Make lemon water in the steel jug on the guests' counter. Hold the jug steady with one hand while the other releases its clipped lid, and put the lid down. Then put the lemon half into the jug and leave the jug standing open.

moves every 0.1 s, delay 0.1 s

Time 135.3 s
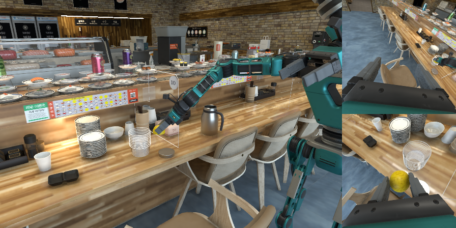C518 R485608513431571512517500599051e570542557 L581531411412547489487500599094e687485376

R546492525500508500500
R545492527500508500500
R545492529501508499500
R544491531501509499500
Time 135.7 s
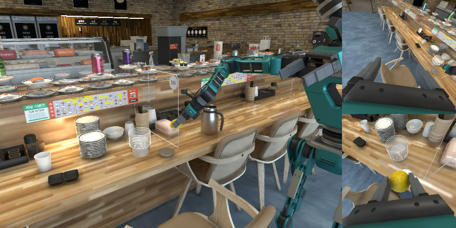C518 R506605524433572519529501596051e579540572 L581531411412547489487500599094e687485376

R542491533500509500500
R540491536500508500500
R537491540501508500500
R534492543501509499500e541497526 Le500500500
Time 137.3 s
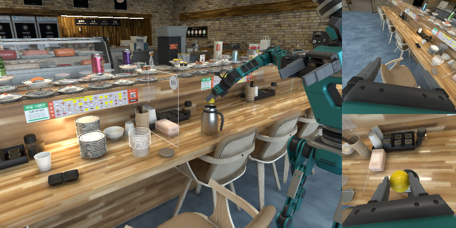C518 R559596600451572549571501571051e650530597 L581531411412547489487500599094e687485376

R502509507 L500500500
hold
hold
hold
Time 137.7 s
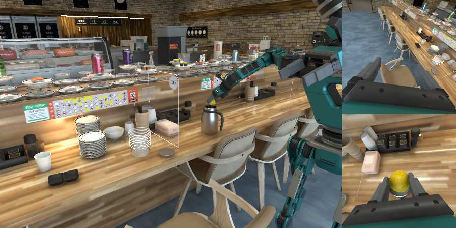C518 R560600605452572551573500569051e651531597 L581531411412547489487500599094e687485376

R500500500
R501502500
R501508499
R500512498499500500500
R500512498
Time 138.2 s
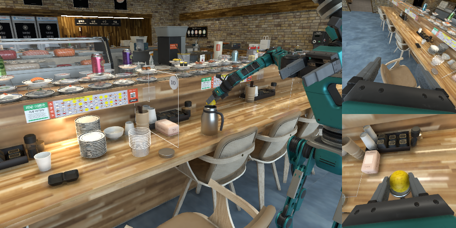C518 R561601604452572551573500569051e651531597 L581531411412547489487500599094e687485376

R501510498500500500520e495499501
R501505499
hold
hold
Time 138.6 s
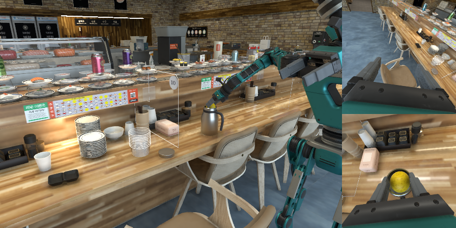C518 R561606604452572550573500569059e649532598 L581531411412547489487500599094e687485376

hold
hold
hold
hold
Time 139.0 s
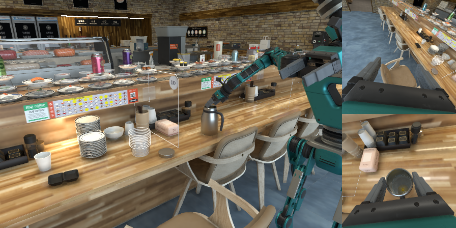C518 R561606604452572550573500569071e649532598 L581531411412547489487500599094e687485376

hold
hold
hold
hold
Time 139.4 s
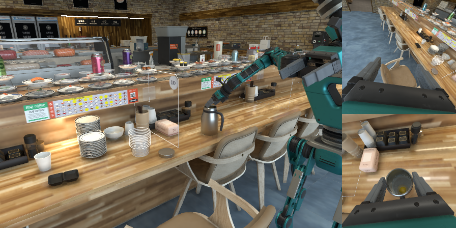C518 R561605604452572550573500569071e649531598 L581531411412547489487500599094e687485376

hold
R499488500500500500523
R499476499
R498470494e505488498
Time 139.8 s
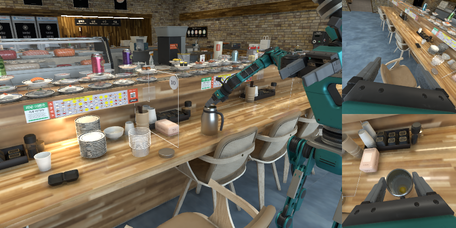C518 R561603604452572551573500569072e649530598 L581531411412547489487500599094e687485376

R494470488e500492499
R488472478e488495501
R483474468e478499503
R481476464e470502503
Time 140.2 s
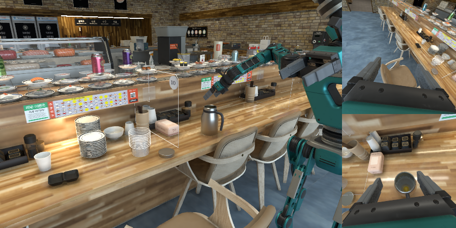C518 R558590598452572550573500569094e648526597 L581530411412547489487500599094e687485376

R482479465e468503502
R486484471e471504500
R490489480
R495494490
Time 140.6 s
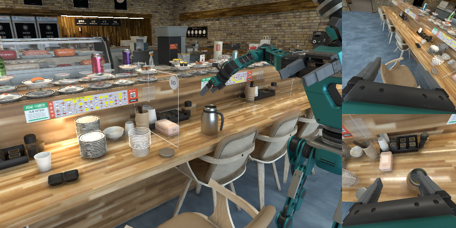C518 R551581583452572551573500569094e635527598 L581531411412547489487500599094e687485376

hold
hold
hold
hold
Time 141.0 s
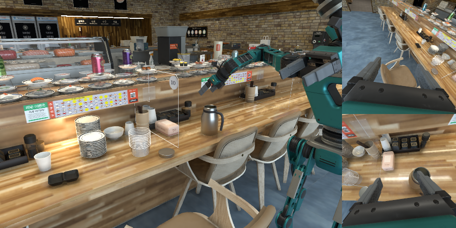C518 R549580581452572550573500569094e632528598 L581531411412547489487500599094e687485376

hold
hold
hold
hold
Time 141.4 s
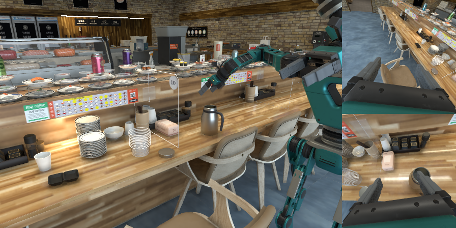C518 R549580581452572550573500569094e633528598 L581531411412547489487500599094e687485376

hold
hold
hold
hold
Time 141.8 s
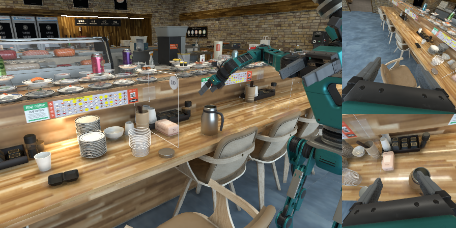C518 R549580581452572550573500569094e633528598 L581531411412547489487500599094e687485376

hold
hold
hold
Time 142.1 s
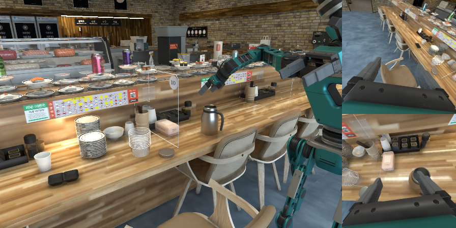C518 R549580581452572550573500569094e633528598 L581531411412547489487500599094e687485376

hold
hold
hold
hold
hold
R499500500
hold
R500500500
done
